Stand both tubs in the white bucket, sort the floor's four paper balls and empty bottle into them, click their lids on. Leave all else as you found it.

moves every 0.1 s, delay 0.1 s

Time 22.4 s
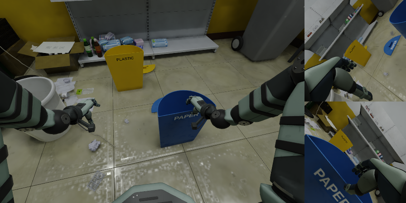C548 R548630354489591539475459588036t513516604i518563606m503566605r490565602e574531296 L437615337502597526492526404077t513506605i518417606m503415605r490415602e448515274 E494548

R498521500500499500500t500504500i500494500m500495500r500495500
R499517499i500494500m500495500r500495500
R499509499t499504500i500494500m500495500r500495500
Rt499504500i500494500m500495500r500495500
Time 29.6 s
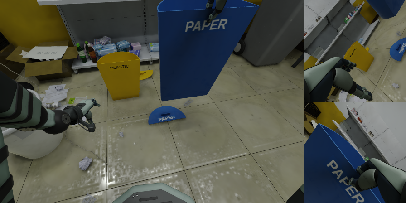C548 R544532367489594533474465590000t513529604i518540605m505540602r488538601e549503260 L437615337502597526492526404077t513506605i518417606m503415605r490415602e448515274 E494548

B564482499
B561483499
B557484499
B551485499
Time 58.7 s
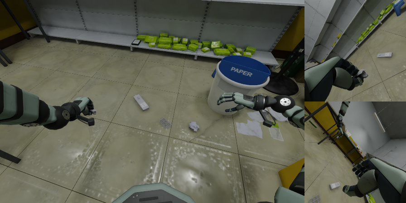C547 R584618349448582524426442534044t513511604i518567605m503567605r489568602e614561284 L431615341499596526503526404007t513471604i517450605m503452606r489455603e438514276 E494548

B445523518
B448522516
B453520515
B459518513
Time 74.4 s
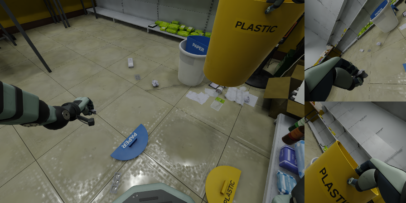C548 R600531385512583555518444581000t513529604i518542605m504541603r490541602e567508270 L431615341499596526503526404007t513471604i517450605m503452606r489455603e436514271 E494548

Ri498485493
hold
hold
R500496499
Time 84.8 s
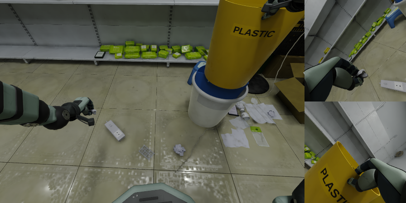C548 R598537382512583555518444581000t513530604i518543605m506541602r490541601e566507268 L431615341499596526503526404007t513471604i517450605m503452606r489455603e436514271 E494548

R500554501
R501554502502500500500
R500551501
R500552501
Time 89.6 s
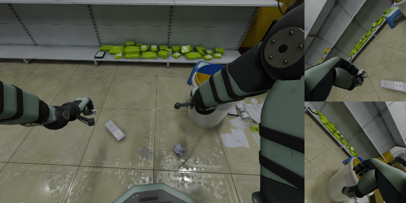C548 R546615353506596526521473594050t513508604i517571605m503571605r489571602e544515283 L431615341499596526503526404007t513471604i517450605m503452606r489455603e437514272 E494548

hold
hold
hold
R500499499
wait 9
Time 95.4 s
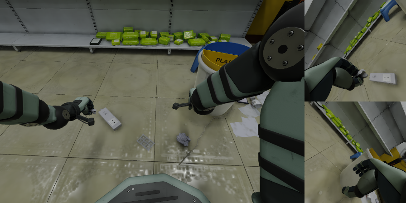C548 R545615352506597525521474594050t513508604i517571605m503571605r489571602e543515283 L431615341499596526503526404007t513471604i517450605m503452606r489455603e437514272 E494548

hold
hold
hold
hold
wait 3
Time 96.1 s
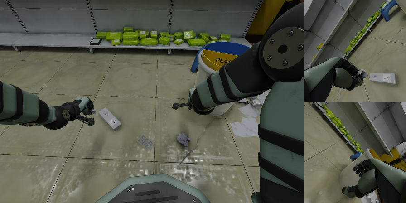C548 R545615352506597525521474594050t513508604i517571605m503571605r489571602e543515283 L431615341499596526503526404007t513471604i517450605m503452606r489455603e437514272 E494548

hold
hold
hold
hold
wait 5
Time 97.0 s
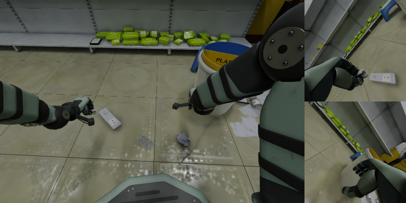C548 R545615352506597525521474594050t513508604i517571605m503571605r489571602e543515283 L431615341499596526503526404007t513471604i517450605m503452606r489455603e437514272 E494548

hold
R501514496497500501500t500498500i500502500m500502500r500502500 L500484499
R502529493495500501500t500495500i500505500m500506500r500506500 L500467499
R503539490493500502500t500491500i500509500m500509500r500509500 L500455500
R502544489492500502500t500489500i500510500m500510500r500510500 L500451500
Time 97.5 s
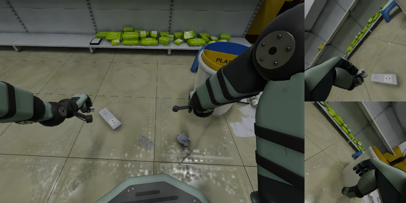C548 R546621351505598522521478595054t513506604i517573605m503573605r489573602e543517287 L431608341499596526503526404007t513471604i517450605m503452606r489455603e438511266 E494548

R502547488491500502500t500489499i500508500m500511500r500511500 L500451500
R502548488491500502500t500490499i500509499m500510500r500510500 L500455499
R502548489492500502500i500507499 L499459500e521492480
R502547490493500502500 L499465500e540498493
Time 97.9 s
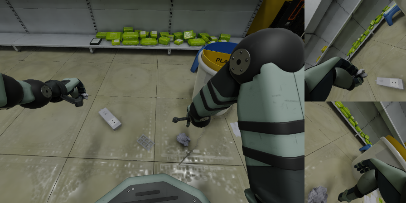C548 R547641345502600509522491597080t513493604i518585605m503586605r489587603e544529298 L431588341499596526503526404007t513471604i517450605m503452606r489455603e442504252 E494548

R502544492495500501500 L500471500e543503501
R501540495497500501500 L501477499e532504502
R500534497498500500500 L500487499e516502502
R500530499 L500495499
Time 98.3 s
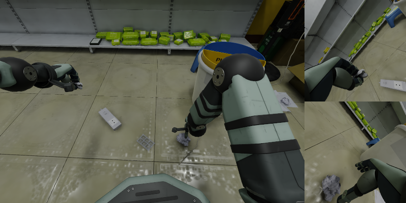C548 R547660342500600501522499598080t513490603i518589604m503589605r489590603e545544307 L431575341499596526503526404007t513471604i517450605m503452606r489455603e458504250 E494548

R500525499
R500520500
R500511500
hold
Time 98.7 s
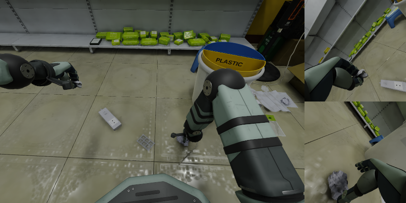C548 R547672341500600500522500598080t513490603i518589604m503589605r489590603e544555311 L431574341499596526503526404007t513471604i517450605m503452606r489455603e459504250 E494548

hold
hold
hold
R500500501
L499500500
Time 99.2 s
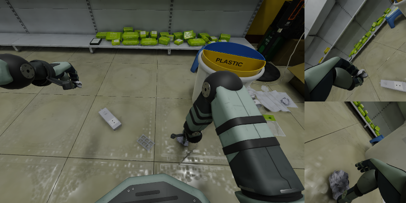C548 R547673341500600500522500598080t513490603i518589604m503589605r489590603e544556311 L431574341499596526502526404007t513471604i517450605m503452606r489455603e459504250 E494548

hold
L500500499
hold
hold
hold
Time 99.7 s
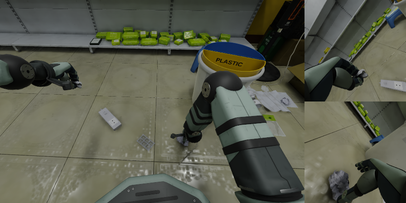C548 R547673342500600500522500598080t513490603i518589604m503589605r489590603e544556311 L431575341499596526503526404007t513471604i517450605m503452606r489455603e459504250 E494548

R500503501500506500500t500507501i500497501m500496500r500497500
R500506502500511501500t500511501i500493501m500493500r500493500
R500507502501512501500t500513501i500490501m500490500r500491500
R501508502501512500500t500512500i500490500m500489500r500490499
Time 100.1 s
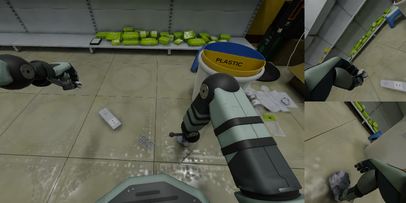C548 R547675342499600500532500595073t513498605i518584605m503584605r489585603e544558311 L431575341499596526503526404007t513471604i517450605m503452606r489455603e459504250 E494548

R500515501500509500500t500511500i500490500m500489500r500489500
R499523500500505500500t500511500i500490500m500489500r500489500
R499524500i500489500m500489500r500489500
R500520500t500506500i500489500m500489500r500489500
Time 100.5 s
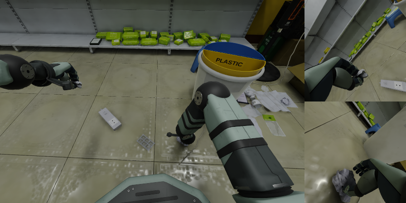C548 R547683342500600500542500591046t513511605i517571605m503570605r489571602e542565312 L431575341499596526503526404007t513471604i517450605m503452606r489455603e459504250 E494548

R500511500i500495500m500495500r500495500
Rt500503500i500495500m500495500r500495500
Rt500503500
Rt500505499i500496499r500495500
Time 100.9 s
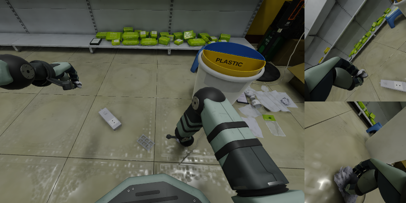C548 R547687343500600500542500591035t513515605i517563606m503562605r489563602e541571313 L431575341499596526503526404007t513471604i517450605m503452606r489455603e459504250 E494548

Rt501520495i500488497m500494498r500493500
Rt503531489i500481495m501490497
Rt502524492i500486496r500495500
Rt501509498i500493499m500495500r500495500
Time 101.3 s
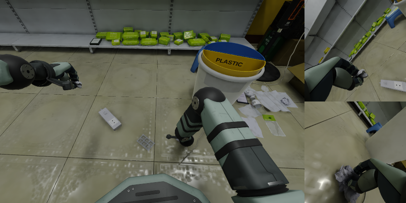C548 R547687343500600500542500591007t514534600i518552603m504555603r489557602e541571313 L431575341499596526503526404007t513471604i517450605m503452606r489455603e459504250 E494548

Rt499499502i499497500m500498501r500494500
Rt499497502i499498501r500494499
Rt499498501m500498500r500494499
Rt500499501i500498500
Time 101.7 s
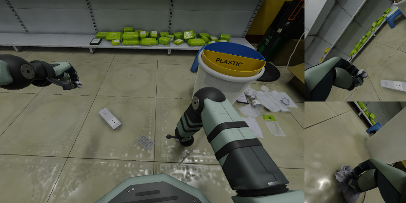C548 R547687343500600500542500591011t513530603i517552605m504554605r489552603e541571313 L431575341499596526503526404007t513471604i517450605m503452606r489455603e459504250 E494548

Rt500499501
R501498500r501497500
R501488500t499500500i500499500m500499500
R500476500
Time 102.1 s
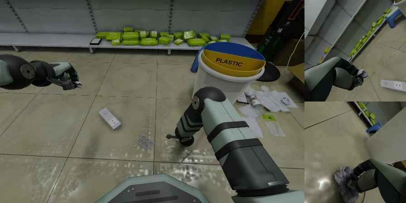C548 R547686343500600500542500591014t514525604i517552605m504553605r489549603e541570313 L431575341499596526503526404007t513471604i517450605m503452606r489455603e459504250 E494548

R498462501
R496453502501498500500
R489448505502495500500t500501500
R483448507502492500500
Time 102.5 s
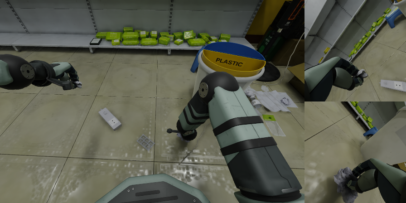C548 R546669343500600501540499592014t513525604i517552605m504552605r490548603e542556311 L431575341499596526503526404007t513471604i517450605m503452606r489455603e459504250 E494548

R479449508503491499500
R477449509504490499500r500499500
R476450510504489500500
R476450510504489500500
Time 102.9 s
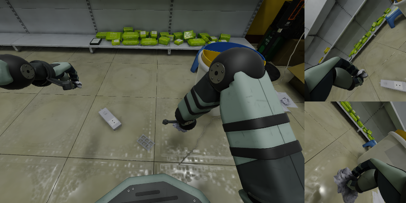C548 R537647347500600506527494596015t513524605i517552605m504552605r490548603e540537303 L431575341499596526503526404007t513471604i517450605m503452606r489455603e459504250 E494548

R476450510504489500500
R476450509504490500500
R477451509504490500500
R477450510504489500500
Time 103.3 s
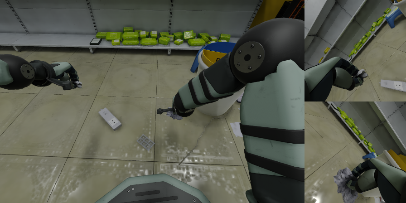C548 R526626352499599512511488599015t513524605i517552605m504552605r490547603e541523292 L431575341499596526503526404007t513471604i517450605m503452606r489455603e459504250 E494548

R477451510504489500500
R477450510504489500500
R476449510504489500500
R477450510504490500500
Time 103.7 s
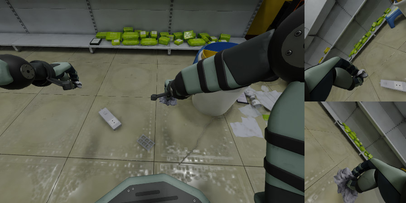C548 R516605357497598518495482598015t513524605i517552605m504552605r490547603e544513281 L431575341499596526503526404007t513471604i517450605m503452606r489455603e459504250 E494548

R478453509504491500500
R480456508503491500500
R483462507503492500500
R484467506503492500500
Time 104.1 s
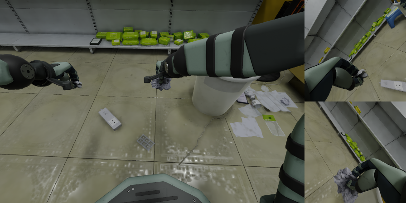C548 R507585361494597522482477596015t513524605i517552605m504552605r490547603e545509274 L431575341499596526503526404007t513471604i517450605m503452606r489455603e459504250 E494548

R487473505502494500500
R491479504502496500500
R495487502501497500500
hold
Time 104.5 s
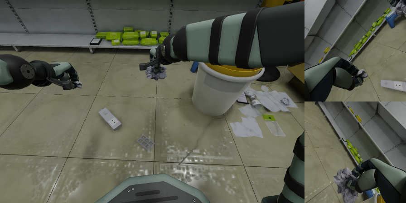C548 R502575363492597525474474593015t513524605i517552605m504552605r490547603e546507271 L431575341499596526503526404007t513471604i517450605m503452606r489455603e459504250 E494548

hold
hold
hold
hold
R500500499
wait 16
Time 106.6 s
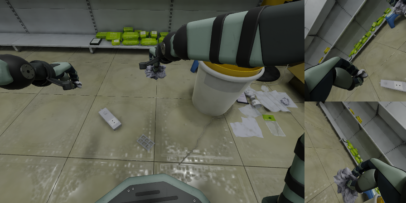C548 R502575363492597524473474593015t513524605i517552605m504552605r490547603e546507271 L431575341499596526503526404007t513471604i517450605m503452606r489455603e459504250 E494548

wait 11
B501499500
B506495499
B513488497
L501500501499500500500 B520481496
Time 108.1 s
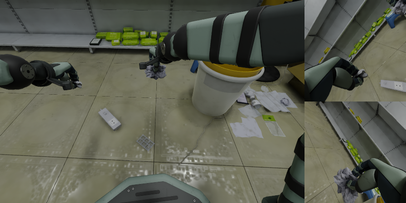C547 R502574363492597525473474593015t513524605i517552605m504552605r490547603e546507272 L431575341499596527503527404007t513471604i517450605m503452606r489455603e459504250 E494548

B527475494
B533469493
B539464492
B543460491
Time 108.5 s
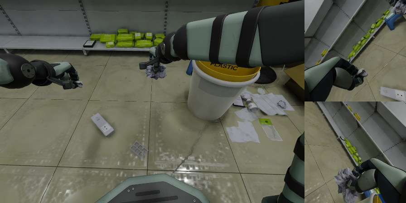C547 R502575363492597525473474593015t513524605i517552605m504552605r490547603e546507272 L431575341500597526503526403007t513471604i517450605m503452606r489455603e459504250 E494548

B547457490
B549454490
R501500500 B550453490
B551452489
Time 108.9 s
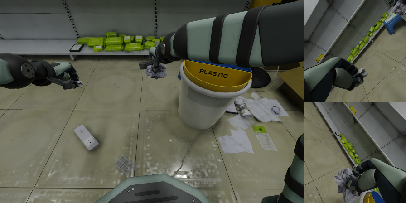C548 R502575363492597524473474593015t513524605i517552605m504552605r490547603e546507271 L431575341499597525503525403007t513471604i517450605m503452606r489455603e459504250 E494548

B550453489
B548455490
B546457491
B543460491
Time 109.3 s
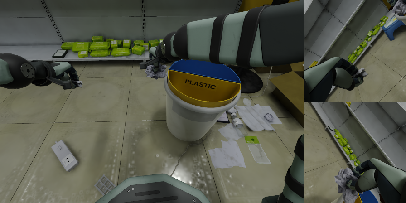C548 R502575363492597524473474593015t513524605i517552605m504552605r490547603e546507271 L431575341499597526503526403007t513471604i517450605m503452606r489455603e459504250 E494548

B538465492
B533470493
B526476495
B520482496
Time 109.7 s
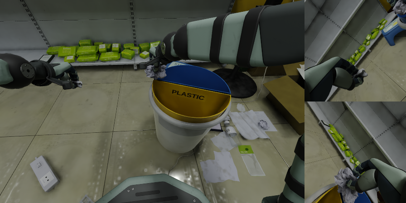C548 R502575363492597524473474593015t513524605i517552605m504552605r490547603e546507271 L431575341499597526503526403007t513471604i517450605m503452606r489455603e459504250 E494548

B513488497
B505494499
B500493502
B498484507
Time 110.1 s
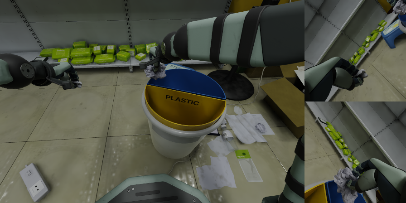C548 R502575363492597524473474593015t513524605i517552605m504552605r490547603e546507271 L431575341499597525503525403007t513471604i517450605m503452606r489455603e459504250 E494548

B497471512
B496459516
B496449520
B495442523
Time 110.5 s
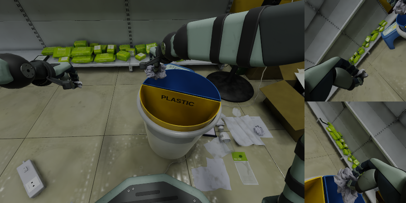C548 R502575363492597525473474593015t513524605i517552605m504552605r490547603e547507271 L431575341500597526503526403007t513471604i517450605m503452606r489455603e459504250 E494548

B495438524
B495436525
B495437525
B495441523
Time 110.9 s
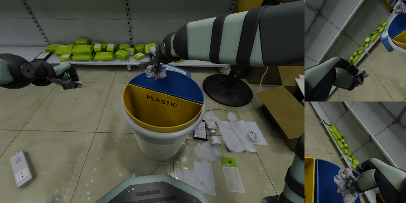C548 R502575363492597525473474593015t513524605i517552605m504552605r490547603e546507271 L431575341499597526503526403007t513471604i517450605m503452606r489455603e459504250 E494548

B495448520
B496458517
B497469512
B498481507
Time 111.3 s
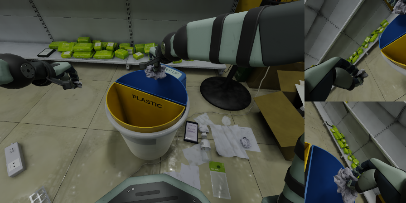C548 R502575363492597524473474593015t513524605i517552605m504552605r490547603e545507271 L431575341499597526503526403007t513471604i517450605m503452606r489455603e458504250 E494548

hold
hold
hold
hold
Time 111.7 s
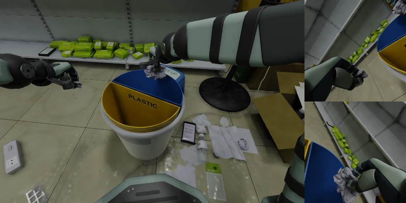C548 R502575363492597524473474593015t513524605i517552605m504552605r490547603e546507271 L431575341499597526503526403007t513471604i517450605m503452606r489455603e459504250 E494548

hold
R499512499500501500500t499500500i500501501m500501501r499500500
R498524499500502500500t499489502i501512503m500512503r499513503
R497530500500503500500t499474501i501528502m500526503r499531502
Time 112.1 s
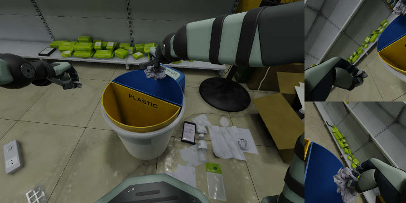C547 R502576363492597525474474593015t513524605i517552605m504552605r490547603e545508272 L431575341499597526503526403007t513471604i517450605m503452606r489455603e459504250 E494548

R497528500501503500500t500468498i500533498m500530501r500534500
R497527499500502499500i500525496r501526498
R498523499500502500500t500487497m500515497r501515497
R498519499501502500500r501509498
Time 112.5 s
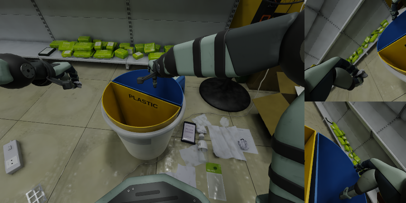C548 R501589363494597525477474594076t513495605i518585606m503582608r489581604e541511277 L431575341499597526503526403007t513471604i517450605m503452606r489455603e459504250 E494548

R498515499501502500500
R499507500500501500500
hold
hold
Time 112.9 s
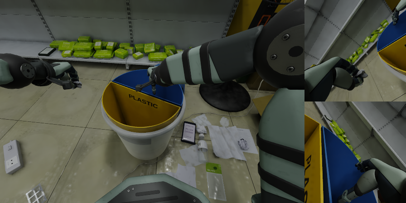C548 R500596363494597525480474594080t512490603i518589604m503590605r490590603e538513279 L431575341499597526503526403007t513471604i517450605m503452606r489455603e459504250 E494548

hold
hold
hold
hold
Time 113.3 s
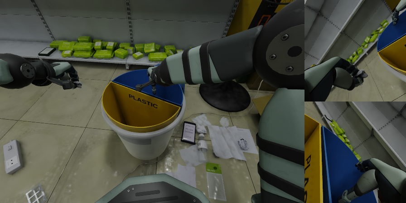C548 R500596363494597525480474594080t512490603i518589604m503590605r490590603e538513280 L431575341499597526503526403007t513471604i517450605m503452606r489455603e459504250 E494548

hold
R500500499
hold
hold
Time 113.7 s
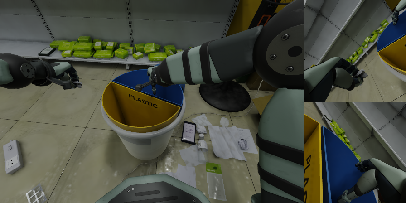C548 R500596363494597525480474594080t512490603i518589604m503590605r490590603e538513280 L431575341499597526503526403007t513471604i517450605m503452606r489455603e459504250 E494548

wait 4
L502499501500501500500
L515500506500505500500
R500497500 L529500513500510500500
R501487500 L540500519500514500500
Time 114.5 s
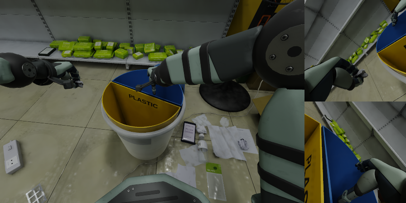C548 R500596363494597525479474594080t512490603i518589604m503590605r490590603e538513280 L434575342500597525500525403007t513471604i517450605m503452606r489455603e459504251 E494548

R501474499 L546500521501516500500
R504461499 L548500522501517500500e497505516
R512456499500501500500 L549500522500518500500e492506518
R530470498500502500500 L548500521500516500500e493507519
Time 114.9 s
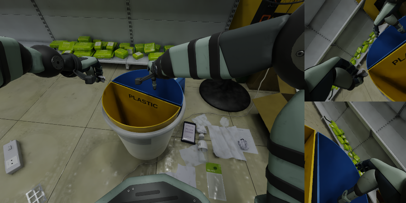C548 R501586363494597525479474594080t512490603i518589604m503590605r490590602e541510275 L453575351506597525478526406007t513471604i517450605m503452606r489455603e459506256 E494548

R547487497500503500500 L550500520501514500500e494508518
R556496497500504500500 L552501517501511500500e496508516
R557499497500504500500 L552501513500508499500e501508514
R556500497500504500500 L552501509500505499500e504507512
